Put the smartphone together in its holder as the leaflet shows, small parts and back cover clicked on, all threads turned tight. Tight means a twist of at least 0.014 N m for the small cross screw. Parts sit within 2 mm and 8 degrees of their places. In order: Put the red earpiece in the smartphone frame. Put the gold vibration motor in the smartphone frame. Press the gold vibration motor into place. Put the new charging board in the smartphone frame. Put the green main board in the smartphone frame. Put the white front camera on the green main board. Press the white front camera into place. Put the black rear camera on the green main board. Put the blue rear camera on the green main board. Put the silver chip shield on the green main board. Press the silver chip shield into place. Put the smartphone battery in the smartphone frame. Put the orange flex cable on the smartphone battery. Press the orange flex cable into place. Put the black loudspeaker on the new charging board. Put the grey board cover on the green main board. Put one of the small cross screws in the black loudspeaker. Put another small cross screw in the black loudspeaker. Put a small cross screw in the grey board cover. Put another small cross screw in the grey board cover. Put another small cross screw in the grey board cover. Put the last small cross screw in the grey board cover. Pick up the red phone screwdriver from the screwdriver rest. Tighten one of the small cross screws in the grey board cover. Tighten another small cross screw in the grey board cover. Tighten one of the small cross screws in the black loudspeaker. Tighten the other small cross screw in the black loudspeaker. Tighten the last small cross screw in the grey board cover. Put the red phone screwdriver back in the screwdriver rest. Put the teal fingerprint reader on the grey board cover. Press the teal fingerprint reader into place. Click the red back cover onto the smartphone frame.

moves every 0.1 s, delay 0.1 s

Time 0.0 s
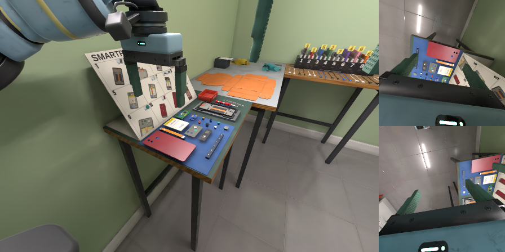C535 R535513297500600500412500547110e572494241 L480539327500600499412500547110e411513313 E528535

hold
R500497499 L500497500e501503502
R499491499e498490497 L500491499e504505505
R499483499e496483496 L500484498e506502506
R499478499501500500500e495479496 L500478499e505492502
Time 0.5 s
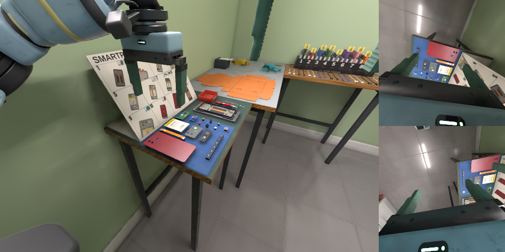C535 R535512298500600500412500547110e572495241 L480539328500600500412500547110e412516315 E528535

R500474499e492478496 L500474500e504483499
R500478500e493480497 L500478500e502481497
R500481500e495481498 L500481500e500482497
R500482501e496481498 L500482500e500482497
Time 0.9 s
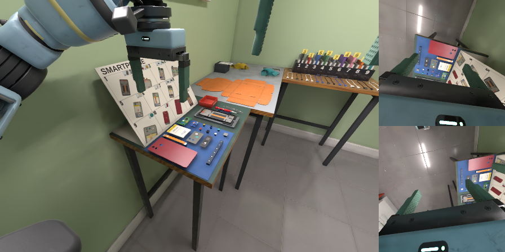C535 R537511300500600501412500547110e570495242 L482538330500600500412500547110e415520318 E528535

R500481500e496480498 L500481500e500480497
R500481500e495480498 L500480500e500480497
R501481501e495481498 L500481500e500481497
R501482501e495481498 L500483501e500481497
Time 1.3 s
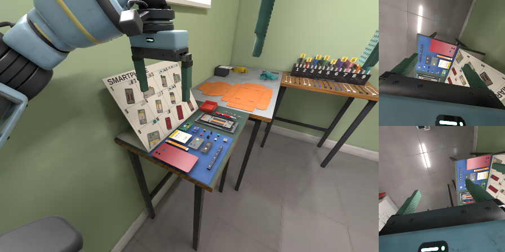C535 R538512303500600501412500547110e570495243 L483538333500600500412500547110e417520319 E528535

R500483501e495482498 L500483501e500482497
R500483501e495483499 L501483501e501483498
R500487501499500500500e498484499 L501487500e500484498
R501494501e502488499 L500494501e498489499
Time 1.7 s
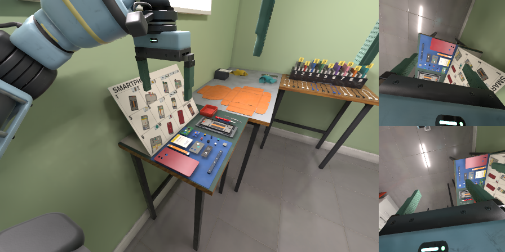C535 R539513305500600500412500547110e569496244 L484539335500600500412500547110e418520319 E528535

Re502496500
hold
hold
hold
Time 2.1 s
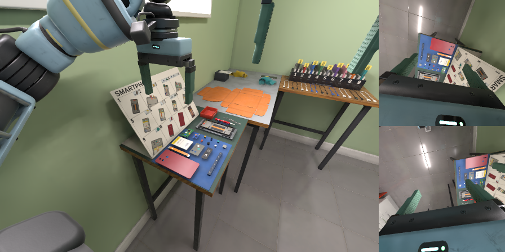C535 R540515306500600499412501547110e569496245 L484541336500600499412500547110e418521320 E528535

hold
hold
B501498502
B502496504
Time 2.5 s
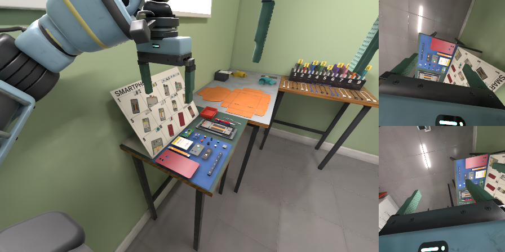C535 R540515306500600500412501547110e569496245 L484541336500600500412500547110e418521320 E528535

B504494507
B505492508
B505491510
B506489512
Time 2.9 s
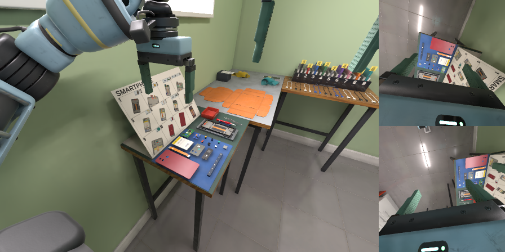C535 R540515306500600500412501547110e569496245 L484541336500600500412500547110e418521320 E528535

L500500499 B507488514
B509486516
B510484518
B511482519
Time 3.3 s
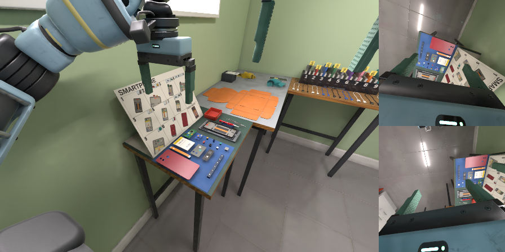C535 R540515306501600500412501547110e569496244 L485541336500600500412500547110e418521320 E528535

B511481521
B512479523
B513478525
B515477526
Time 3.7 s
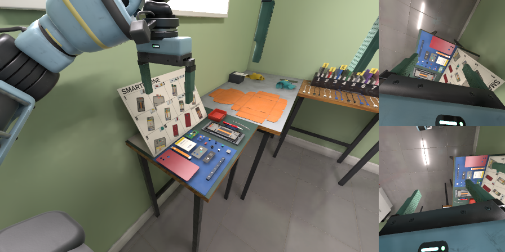C535 R540515306501600500412501547110e569496244 L485541336500600500412500547110e418521320 E528535

B516475527
B516473529
B517472531
B518471533
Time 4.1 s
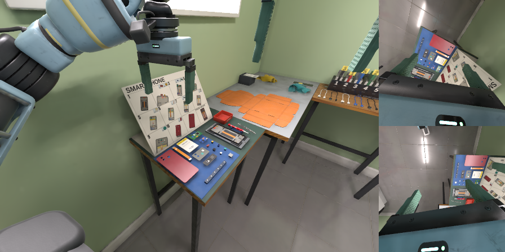C535 R540515306501600500412501547110e568496244 L484541336500600500412500547110e418521320 E528535

B518470534
B519469535
B520468535
B521467537
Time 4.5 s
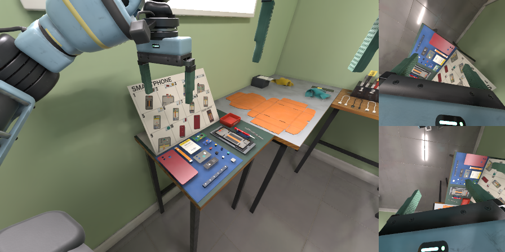C535 R540515306501600500412501547110e568496244 L484541336500600500412500547110e418521321 E528535

B521466538
B522465539
B523464540
B523463541
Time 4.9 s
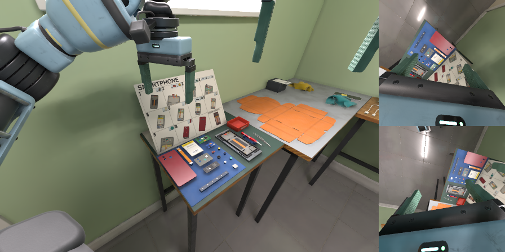C535 R540515306501600500412501547110e568496244 L485541336500600500412500547110e418521321 E528535

B523463542
B524462543
B524462543
B524461543
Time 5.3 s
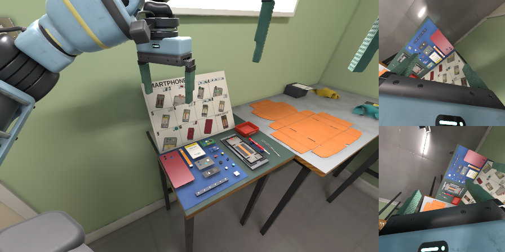C535 R540515306501600500412501547110e569496245 L484541336500600500412500547110e418521320 E528535

B525461544
B525460545
B525460545
B525461544
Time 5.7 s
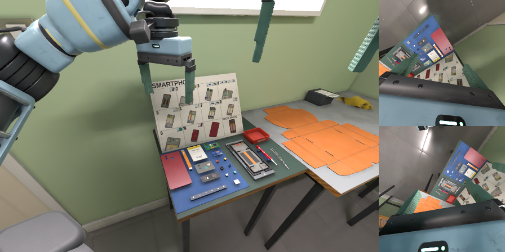C535 R540515306500600500412501547110e569496245 L484541336500600500412500547110e418521320 E528535

B525461544
B525460545
B525460545
B525460544
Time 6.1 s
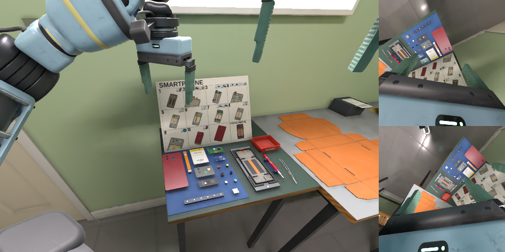C535 R540515306501600500412501547110e568496243 L484541336500600500412500547110e418521321 E528535

B525461544
B525461544
B525462543
B524462543
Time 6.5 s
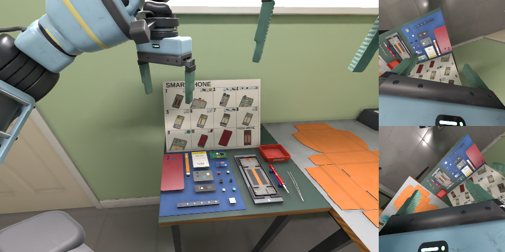C535 R540515306501600500412501547110e568496243 L484541336500600500412500547110e418521321 E528535

B523462542
B523463541
B523464540
B522465540
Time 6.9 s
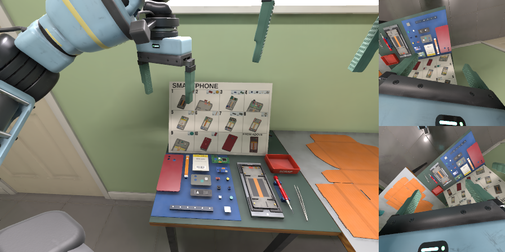C535 R540515306500600500412501547110e568496244 L484541336500600500412500547110e418521321 E528535

B522465539
B521466538
B520467537
B520468535
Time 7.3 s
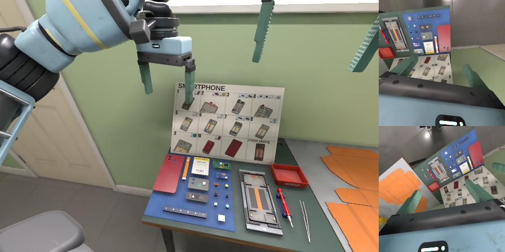C535 R540515306500600500412501547110e568496244 L484541336500600500412500547110e418521321 E528535

B519469534
B518471533
B517472532
B517473530
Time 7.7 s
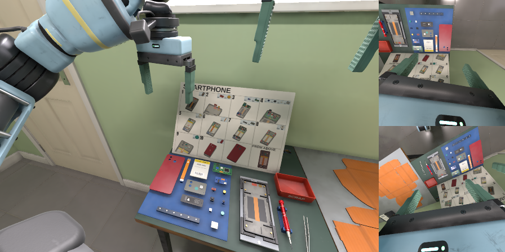C535 R540515306500600500412501547110e568496244 L484541336500600500412500547110e418521321 E528535

B516474529
B515476527
B514477526
B513478524
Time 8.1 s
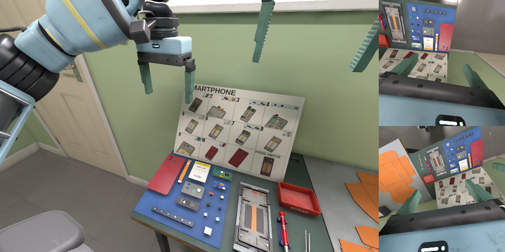C535 R540515306500600500412501547110e568496244 L484541336500600500412500547110e418521320 E528535

B512480522
B511482520
B510483519
B509485517
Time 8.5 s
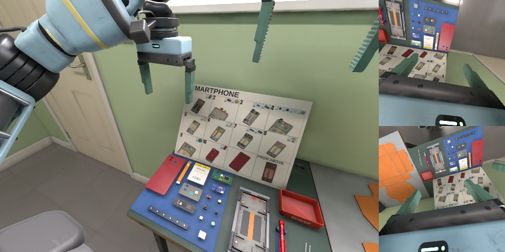C535 R540515306500600500412501547110e568496244 L484541336500600500412500547110e418521320 E528535

B508486515
B507488513
B506490511
B505492509
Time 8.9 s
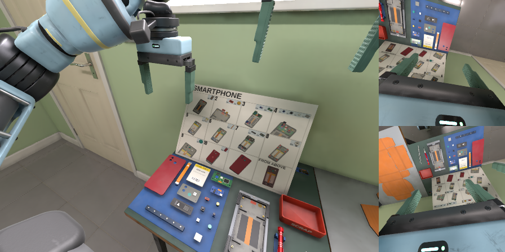C535 R540515306500600500412501547110e569496245 L484541336500600500412500547110e418521320 E528535

B504493507
B503495506
B502497504
hold
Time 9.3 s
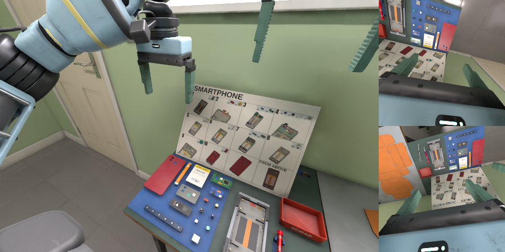C535 R540515306500600500412500547110e569496245 L484541336500600500412500547110e418521320 E528535

hold
hold
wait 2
E493505
E472520
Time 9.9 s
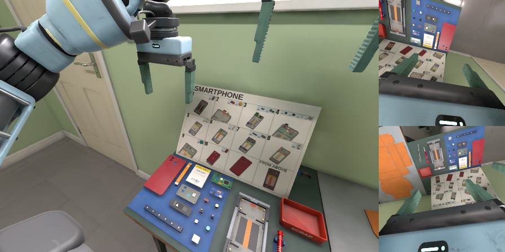C535 R540515306500600500412501547110e569496245 L484541336500600500412500547110e418521320 E528535

E445539
E428551
E432548
hold
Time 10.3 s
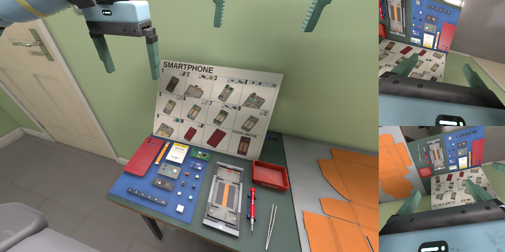C544 R521511314501600500403501526110e564492262 L461537331500600500403500526110e400517301 E515544

hold
hold
hold
hold
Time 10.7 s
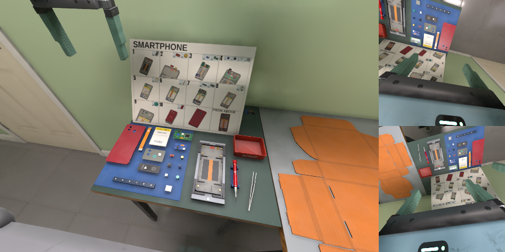C549 R512509317501600500401501515110e560491269 L450536327500600500401500515110e392515290 E509549

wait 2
R510510496500516500460 L510520495500500500460e497500498
R520520492500531500460 L520540490500500500460e496506500
R526524490500537501460 L525548488500501500460e500513505
R525523490500538501460 L525548488500501500460e501518507
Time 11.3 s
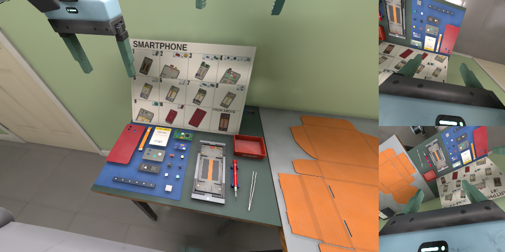C549 R517515315501600500410501543087e568491269 L455547325500600500401500515086e392517290 E509549

R523524490500538500460 L523549488500500500460e506517509
R523524490500537500464 L523548488500500500460
R523524490500537500500 L523547487500500500469
R524526490500538500500 L524547487
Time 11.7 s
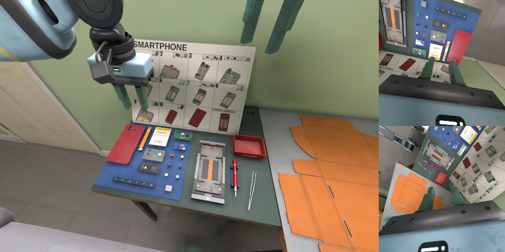C549 R528526310500600500447500585031e584492265 L465568319499600500401499516029e394524294 E509549

R524527490500538500500e531512492 L524548488500501499500
R525529490500537500500e532521497 L523548488
R524530490499537501500 L523547488
R524531490499538501500e528517492 L522544489
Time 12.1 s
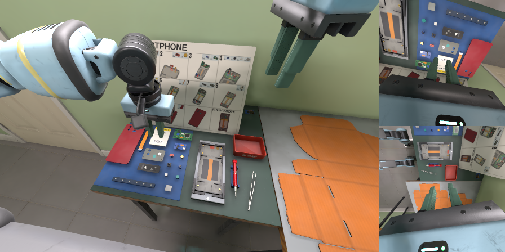C549 R538538306501600500501500600030e597497262 L476589314500600499401500516019e400533299 E509549

R524531490500538500500e527519492 L518537491
R524531490500537500500e526518490 L513529493
R523532490500537500500e525522491 L508521496500501500500
R523535490500538500500 L503516499
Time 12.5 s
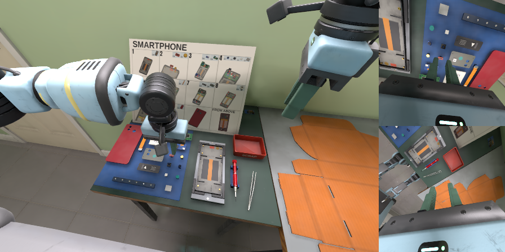C549 R548552301500600500554500584030e610505258 L483604310500600499401500516019e407541302 E509549

R524537490500538500500 L501509500500500500500
R525537489500537500500
R525538489500537500500
R524538490500537500500
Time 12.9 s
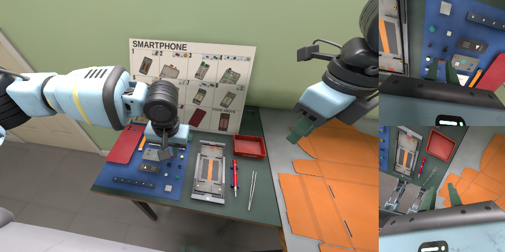C549 R559568297500600500591500542030e620513252 L483607310500600499401500517019e408544302 E509549

R521534491499533500500e515511485
R518529492500528500500
R514523494500523500500
R511518495500518500500
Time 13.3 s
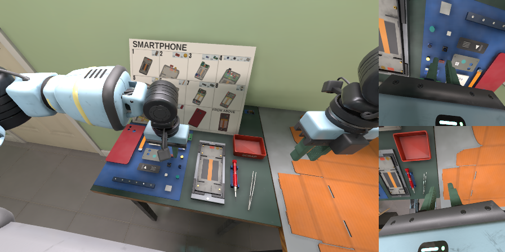C549 R568582293500600500600500496030e627519246 L483607310500600499401500517019e408544302 E509549

R506510498500510500500
R502503499
hold
hold
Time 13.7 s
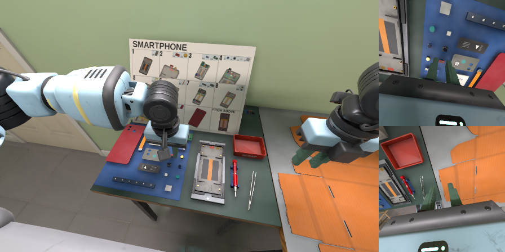C549 R570586292500600500599500483030e629522244 L483607310500600499401500517019e408544302 E509549

hold
L500503500
L500505499
L500507499
L500506499
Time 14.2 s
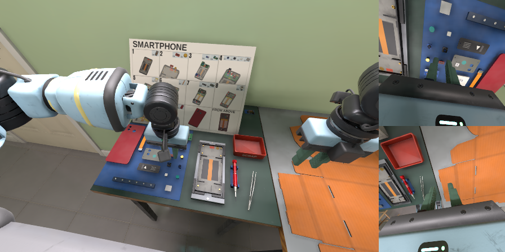C549 R570586292500600500599500483030e629522244 L483609310500600499401500517019e408544302 E509549

L499504499
hold
L500500500
hold
L500500500500500500492
L500500500
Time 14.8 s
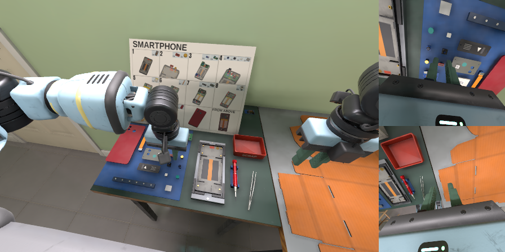C549 R570586292500600500599500483030e629522244 L483610309500600499401500517019e408545302 E509549

L500500500500500500492
L500500500500500500495
hold
L500500500500500500495
L500499500
L500496501
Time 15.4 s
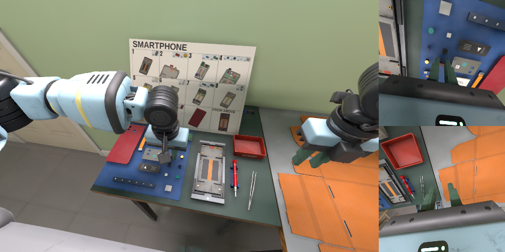C549 R570586292500600500599500483030e629522244 L483610309500600499401500517013e408545302 E509549

L501491501
L503487501
L507486501
L520490504
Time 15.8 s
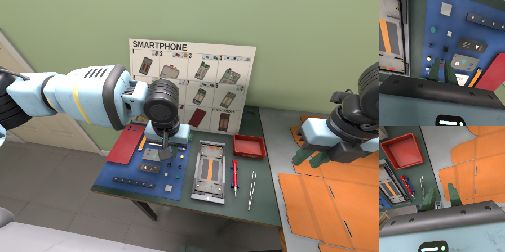C549 R570586292500600500599500483030e629522244 L484606310500600499401500517013e408544303 E509549

L534495507
L543499509
L545500510
L544500509e543500504
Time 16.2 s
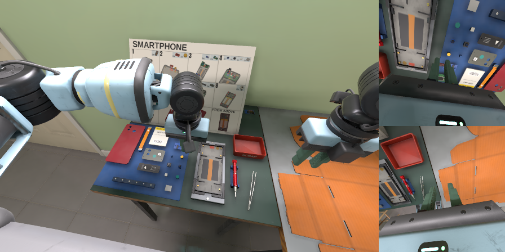C549 R570586292500600500599500483030e629522244 L499604313499600499401499517013e421543306 E509549

L541500508e539499501
L532501507e533500500
L523503505
L513507503
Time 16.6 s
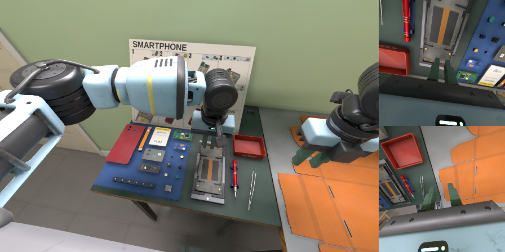C549 R570586292500600500599500483030e629522244 L515604316499600499401499517013e438543306 E509549

L506507502
L502506500
hold
hold
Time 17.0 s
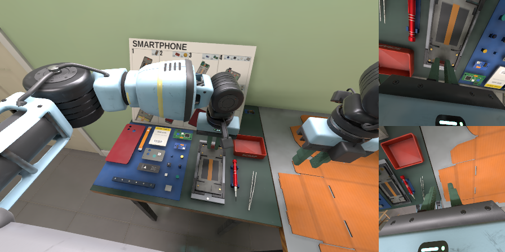C549 R570586292500600500599500483030e629522244 L518606317500600499401500517013e442545306 E509549

hold
L499500501
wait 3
L500502499
L500504499
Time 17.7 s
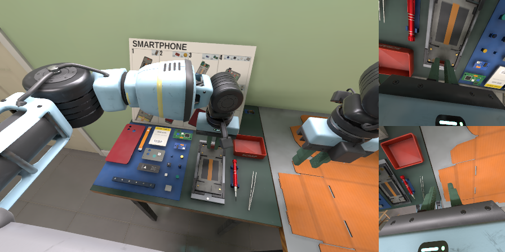C549 R570586292500600500599500483030e629522244 L517606317500600499401500517013e442545306 E509549

L500505500
L500504500
L500504500
L500505500
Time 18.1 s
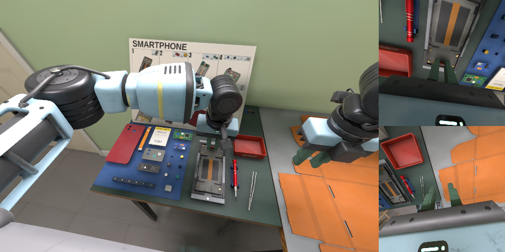C549 R570586292500600500599500483030e629522244 L517608317500600499401500517013e442546306 E509549

L500506500
L500507500
L500507500500501500500
hold
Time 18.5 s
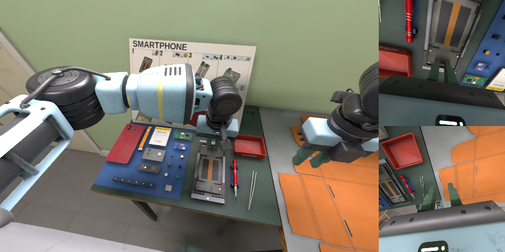C549 R570586292500600500599500483030e629522244 L517609317500600500401500517013e442546306 E509549

L500504500
L500501500
hold
hold
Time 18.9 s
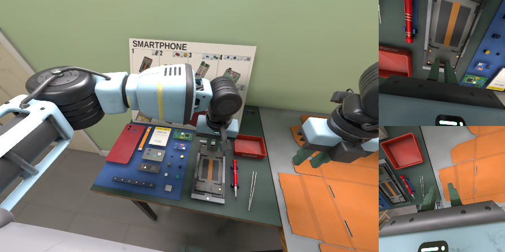C549 R570586292500600500599500483030e629522244 L517609317500600500402500517013e442546306 E509549

hold
L500500500500500500510
L500500500500500500506
hold
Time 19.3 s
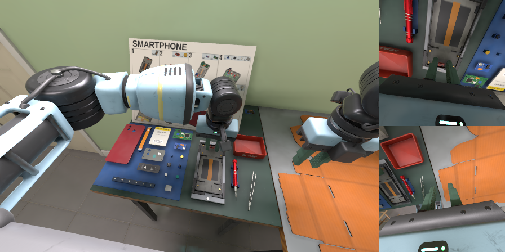C549 R570586292500600500599500483030e629522244 L517609317500600500402500517019e442546306 E509549

L500500500
L500498500
L500493500
L497488499
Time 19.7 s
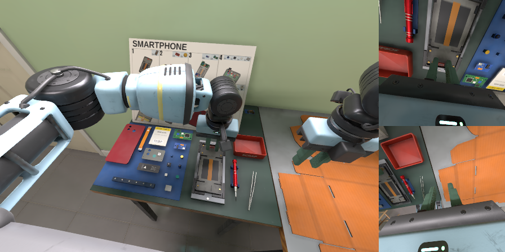C549 R570586292500600500599500483030e629522244 L517608317500600500402500517019e442546306 E509549

L492487497
L482490494
L470495490e470494501
L462499487499499500500e460495499
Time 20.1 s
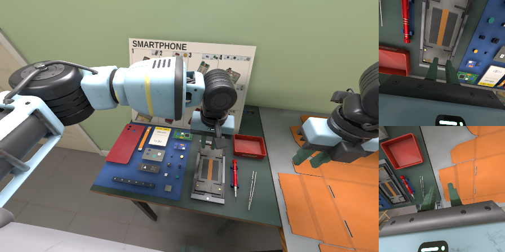C549 R570586292500600500599500483030e629522244 L512603315500600500402500518019e437544306 E509549

L460500486e459498497
L465501488e464499496
L473502491
L482504494
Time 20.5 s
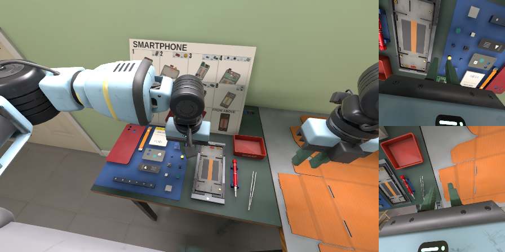C549 R570586292500600500599500483030e629522244 L496604309500600499401500517019e421543306 E509549

L490508497
L495508498
hold
L500501500
